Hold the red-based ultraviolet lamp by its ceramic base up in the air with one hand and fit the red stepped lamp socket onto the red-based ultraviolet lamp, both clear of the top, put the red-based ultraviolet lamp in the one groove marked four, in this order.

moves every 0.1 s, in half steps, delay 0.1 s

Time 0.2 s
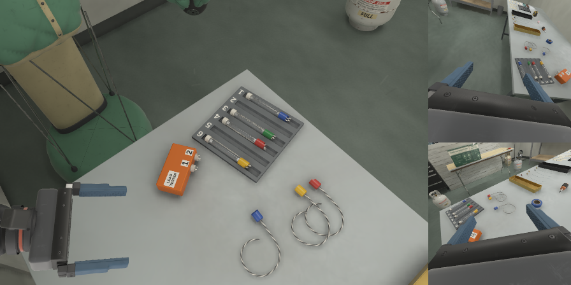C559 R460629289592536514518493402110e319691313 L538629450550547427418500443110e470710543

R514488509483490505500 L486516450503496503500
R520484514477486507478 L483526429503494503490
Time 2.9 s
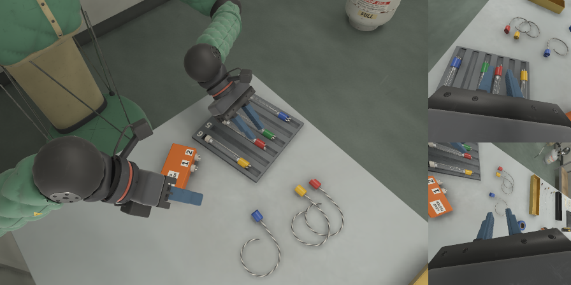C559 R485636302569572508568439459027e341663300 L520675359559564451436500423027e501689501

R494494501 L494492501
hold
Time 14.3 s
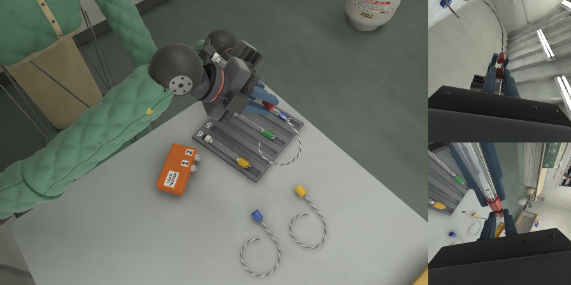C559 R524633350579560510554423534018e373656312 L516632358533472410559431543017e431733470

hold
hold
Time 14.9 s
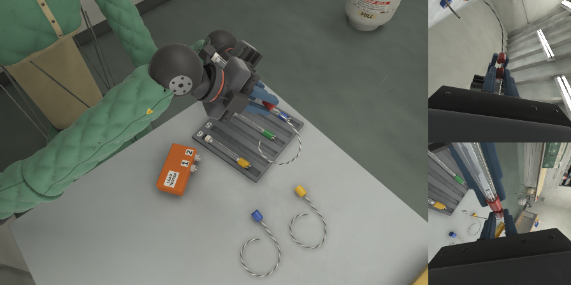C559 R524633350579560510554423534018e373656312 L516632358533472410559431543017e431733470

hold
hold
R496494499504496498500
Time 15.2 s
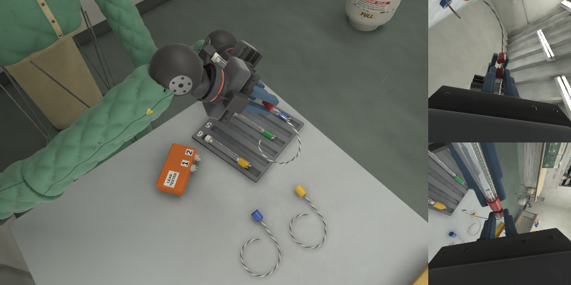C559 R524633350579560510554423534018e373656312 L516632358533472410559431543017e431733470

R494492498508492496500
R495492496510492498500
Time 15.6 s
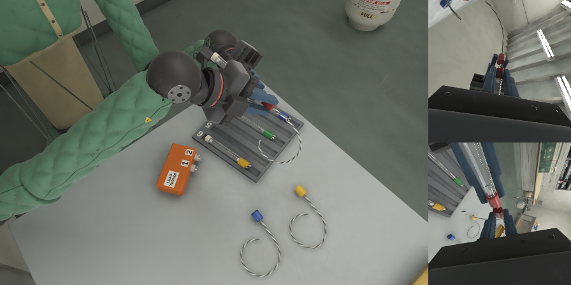C559 R523632349580558517551420533018e371658312 L516632358533472410559431543017e431733470

R496496499
hold
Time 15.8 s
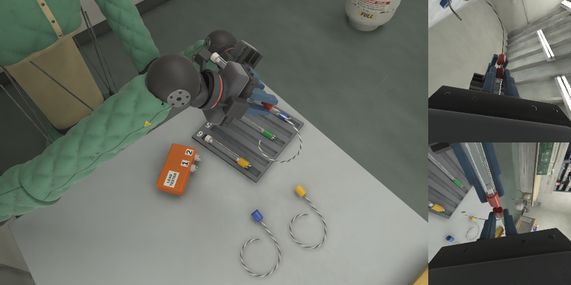C559 R523632349580557518550420532018e371658312 L516632358533472410559431543017e431733470

hold
R493498505500500503500
R490498510499500504500
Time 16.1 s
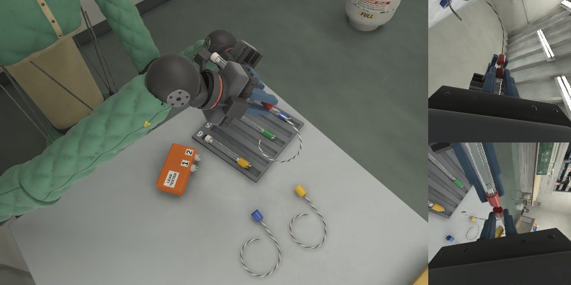C559 R523632349580557518550420532018e371658312 L516632358533472410559431543017e431733470

R490496510
R491494508
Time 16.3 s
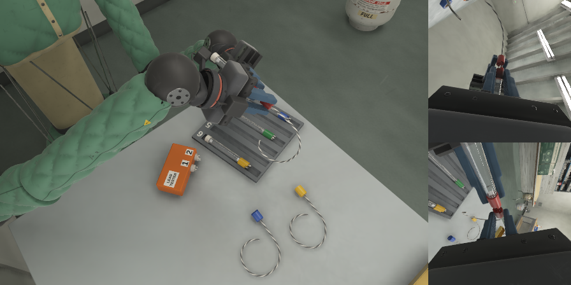C559 R522632350579559518551421533018e371658312 L516632358533472410559431543017e431733470

R491496508
R491496508
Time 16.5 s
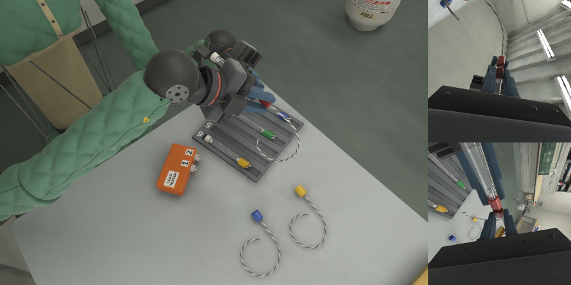C559 R522632351579559518552421533018e371658311 L516632358532472410559431543017e431733470

R489496507
R488494508
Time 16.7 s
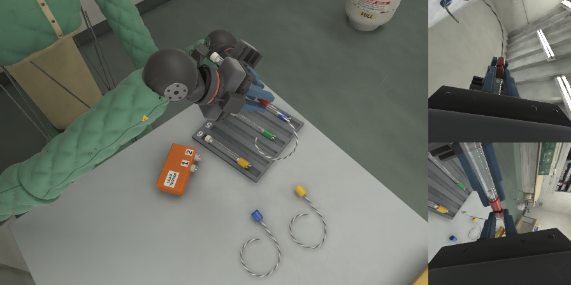C559 R521632351579559518551421533018e371658311 L516632358532472410559431543017e431734470

R487494510
R487494513
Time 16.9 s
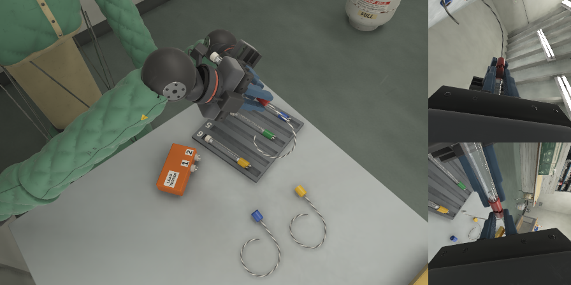C559 R521632352579558517551421532018e370659311 L516632358532471410559431543017e432734471

R486494514
R483494515
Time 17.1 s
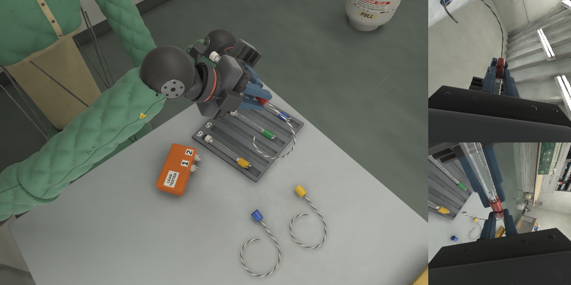C559 R520632352579558517551421532018e370659311 L516632359532471410559431543017e432734471

R482494516
R482494516
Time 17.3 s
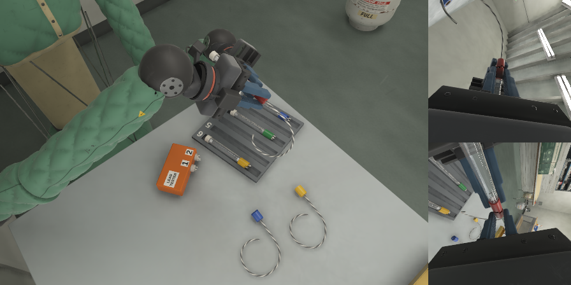C559 R519632353580558517551421532018e370659311 L515632359531471410559431543017e432734472

hold
R487496513
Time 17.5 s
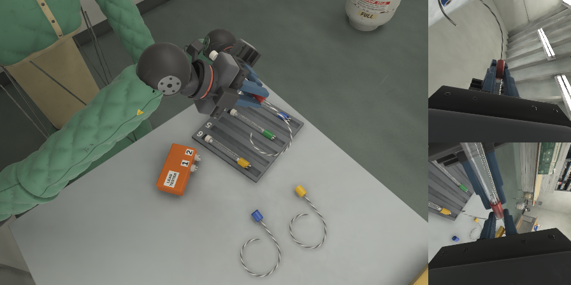C559 R519632354580558516551421532018e370659311 L515632359531471410559432543017e432734472

hold
R488494511
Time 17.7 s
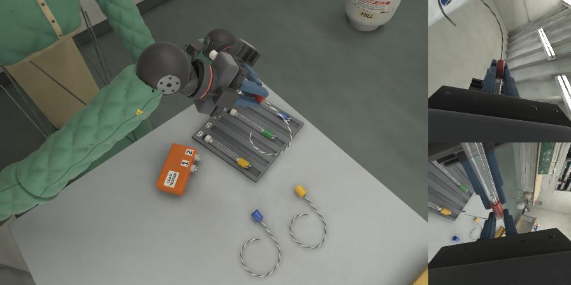C559 R519632354580558516551421532018e370659311 L515632359531471410559431543017e432734472

hold
hold
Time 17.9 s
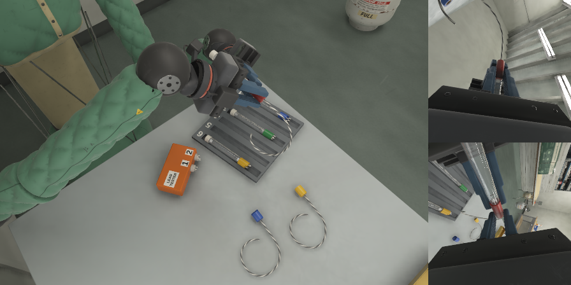C559 R519632354580558516551421532018e370659311 L515632359531471410559432543017e432734472

R493496505
R503498497
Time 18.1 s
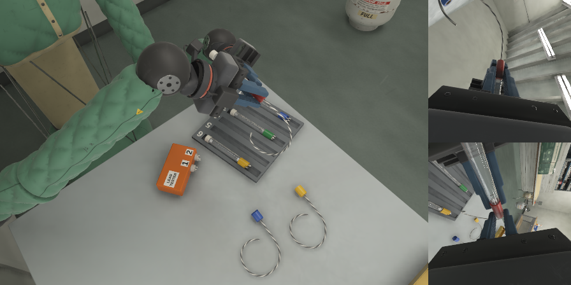C559 R519632354580558516551421532018e370659311 L515632359531471410559432543017e432734472

R506498492e504494501
R505498491e504494501
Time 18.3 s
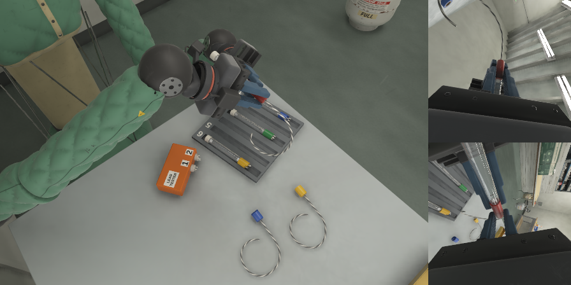C559 R520632353579559518551421533018e370659311 L516632358533472410559432543017e431733470

R502498494e504496501
hold
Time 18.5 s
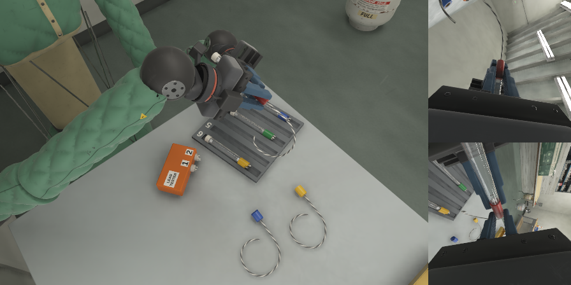C559 R520632352579559518551421533018e370658311 L517632357533472410559432543017e431733470

hold
hold
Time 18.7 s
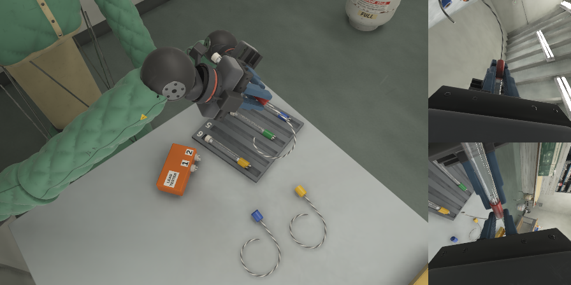C559 R521632352579559518551421533018e370658311 L517632357533472410559432543017e431733470

hold
hold
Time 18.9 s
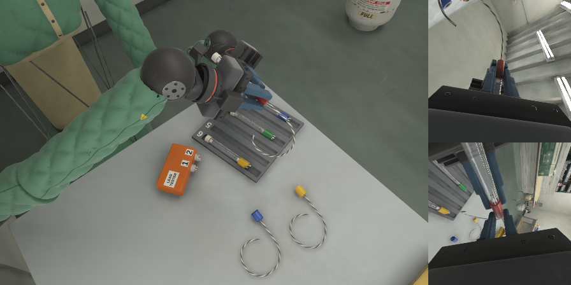C559 R521632352579559518551421533018e370658311 L517632357533472410559432543017e431733470

hold
hold
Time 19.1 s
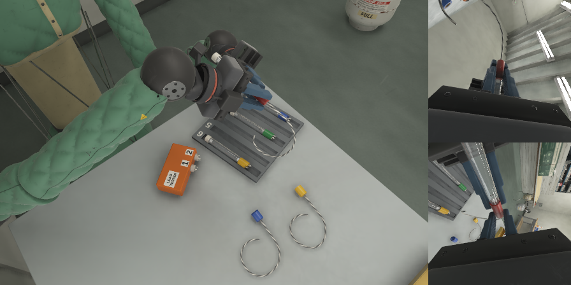C559 R521632352579559518551421533018e370658311 L517632357533472410559432543017e431733470

hold
R497496500
R496496502500500500518
hold
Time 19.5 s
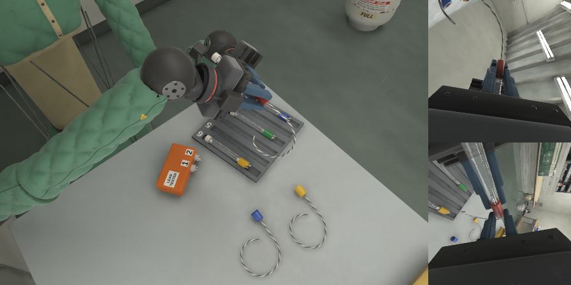C559 R520632352579559518551421533018e370658311 L517632358533472410559432543017e431733470

R496498502
hold
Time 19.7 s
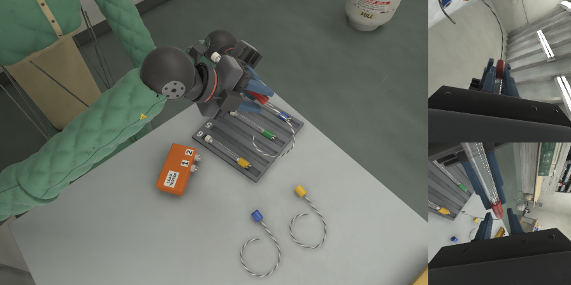C559 R520632352579559518551421533036e370658311 L516632358533472410559431543017e431733470

R494496501
R486488499
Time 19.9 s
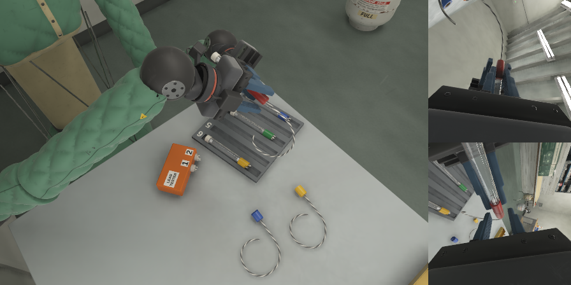C559 R520632353579559518551421533036e370658311 L516632358533472410559431543017e431733470

R474478494
R455464489
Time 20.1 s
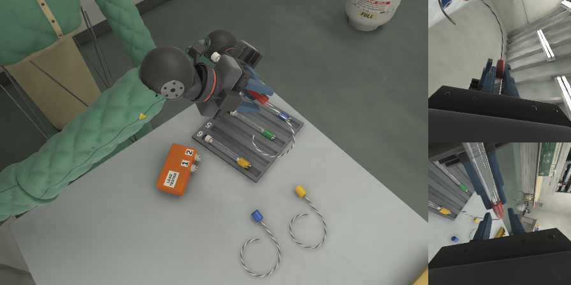C559 R519631352579559518551421533036e369658310 L516632358533472410559431543017e431733470

R442458486 L497496500501500498500
R428460487 L496498499507500495500
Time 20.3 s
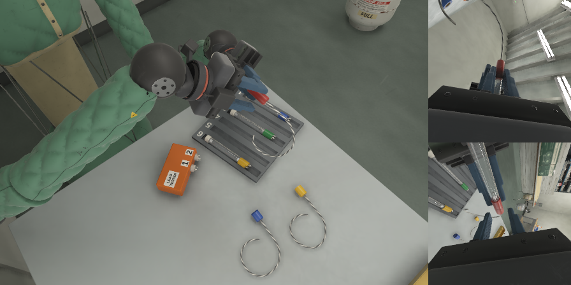C559 R514627351579559518551421533036e365657308 L516632358533472410559431543017e432733470

R418466487 L497500497510502490500
R408472487 L497504497517502483500
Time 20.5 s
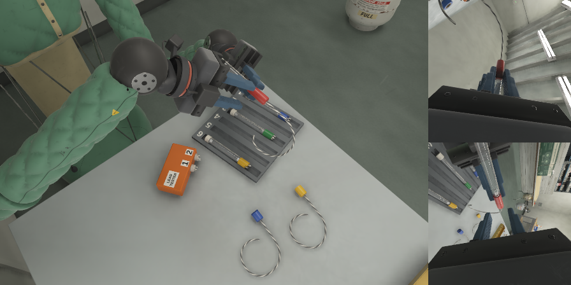C559 R506624350579559518551421533036e360657305 L516632358532474409557429541017e434733472

R408480489e430504469 L498506499523502478500
R412484490 L498506499527502476500
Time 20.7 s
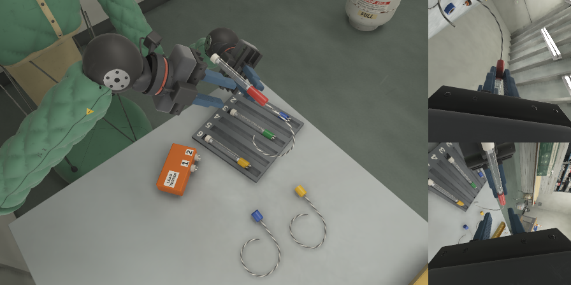C559 R496621348579559518551421533036e352657301 L516633357530477407552422535017e440732476

R424484492 L500506497529502474500e571478542
R441488493 L500508497528502472500
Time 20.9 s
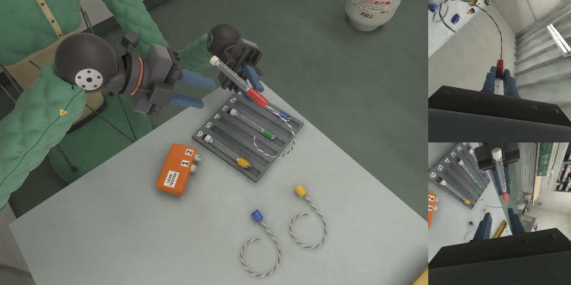C559 R488620348579559518551421533036e346657299 L516634357527484405545415527017e446730480

R463492495 L500510497528502472500
R483496499 L500510500529502474500e566470539
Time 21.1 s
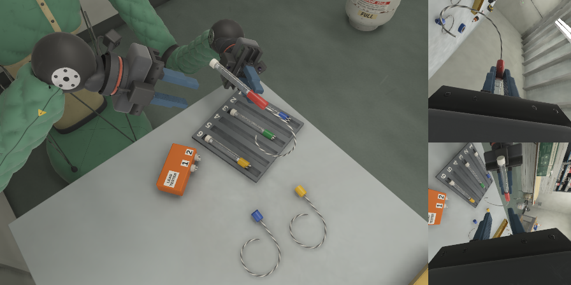C559 R482619347579558518551421533036e343657298 L516635356525491404536408518017e453727485

L500508500529502474500e566468536
L502506501528502472500e566464533
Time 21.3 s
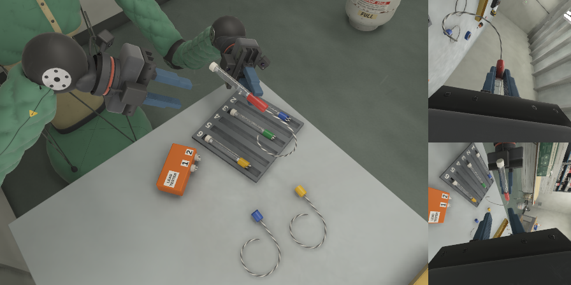C559 R481619347579559518551421533036e342657298 L516637356524498403527404508017e460724489

L501508498528502472500
L501508498530502473500
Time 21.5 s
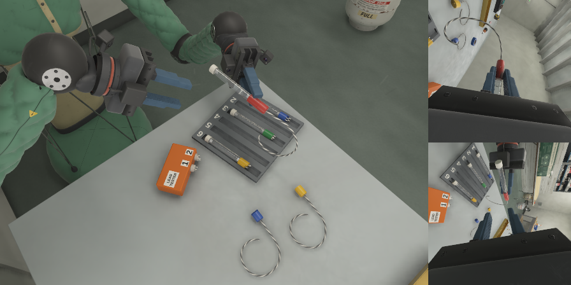C559 R481619347579559518551421533036e342657298 L517638356524505403517401499017e466721492

L498508499530502473500
L500508500530502473500e559458522
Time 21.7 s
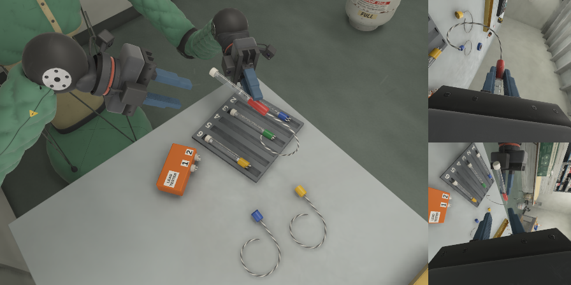C559 R481619347579559518551421533036e342657298 L517639356524513404507401488017e472717494

L500506500527502473500e556458520
L500508500527502473500
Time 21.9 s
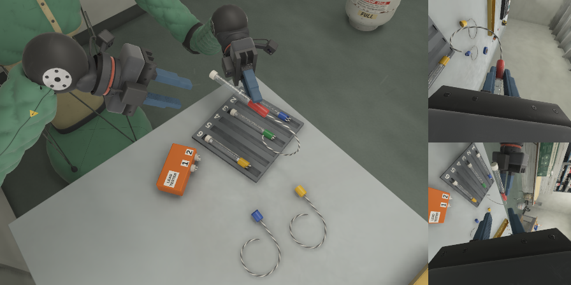C559 R481619347579559518551421533036e342657298 L517640356525519405499402481017e475715496

L500508500527502473500
R496496499 L502506501530502473500
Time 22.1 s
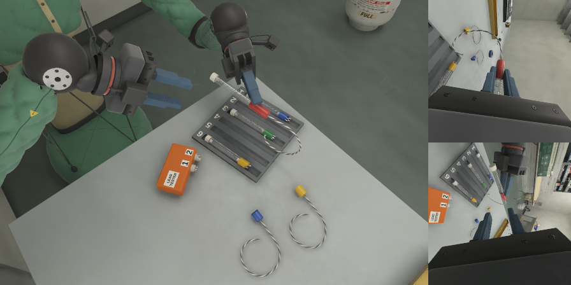C559 R481619347579559518551421533036e342657298 L518641356527527408486406469017e483708499

L502506501530502473500
L500506500530502473500
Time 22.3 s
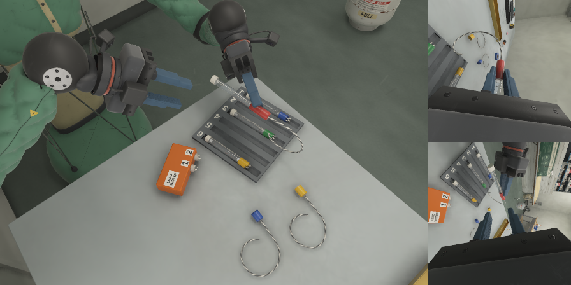C559 R481619347579559518551421533036e342657298 L518642356530533411477412459017e488704500

L502506501527500473500
L502506501527502473500e540458499
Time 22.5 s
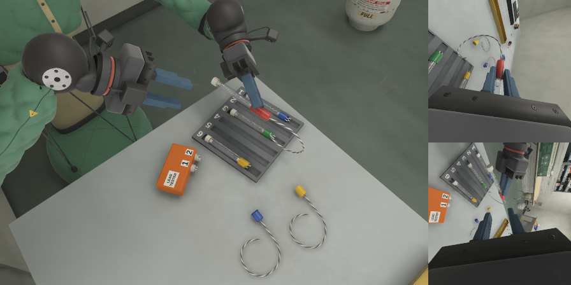C559 R481619347579559518551421533036e342657298 L519644356533539414468419451017e492700500

L502506501530502473500
L502504501529502474500
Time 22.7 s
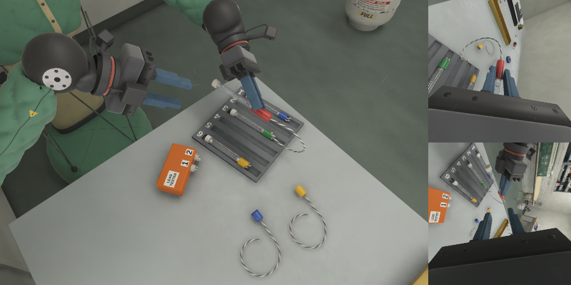C559 R481619347579559518551421533036e342657298 L519645356537544418460428443017e496695500

L502504501529502474500
L503504503527502473500
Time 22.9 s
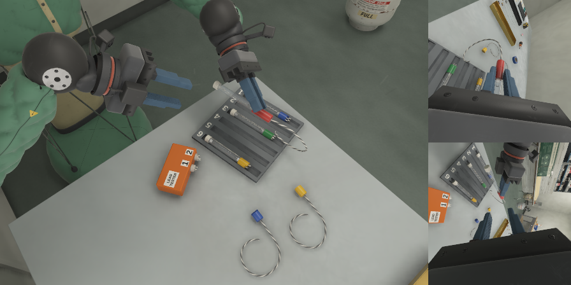C559 R481619347579559518552421533036e342657298 L520645356540547422455436438017e498693500

L503504503528502472500
L503506503530500473500
